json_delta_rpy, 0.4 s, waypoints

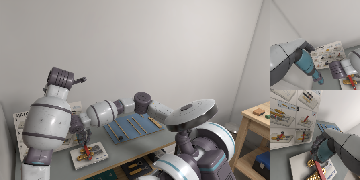R 744 235 74, 1 1 -100, 49 -87 0, 19, tips 20 36 153, 34 75 155, 8 75 154. L 659 397 449, 24 -8 -97, -97 -4 -24, 119, tips 22 14 152, 30 -130 154, 6 -130 154. Base. Camera -164 690 884, 64 -65 -40, -70 -71 3

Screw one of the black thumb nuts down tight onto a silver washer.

{"right": {"position": {"x": 1.0, "y": -0.8, "z": 0.1}, "rotation": {"roll": -0.3, "pitch": 0.4, "yaw": 0.8}, "grip": 0.17, "thumb": {"thumb_x": 0.0, "thumb_y": -1.0, "thumb_z": 0.0}, "index": {"index_x": 0.1, "index_y": 1.2, "index_z": 0.0}, "middle": {"middle_x": 0.0, "middle_y": 1.2, "middle_z": 0.1}}, "left": {"position": {"x": 0.2, "y": 0.0, "z": -0.1}}, "base": {"forward": -0.1, "left": -0.1, "turn_left": 0.0}}
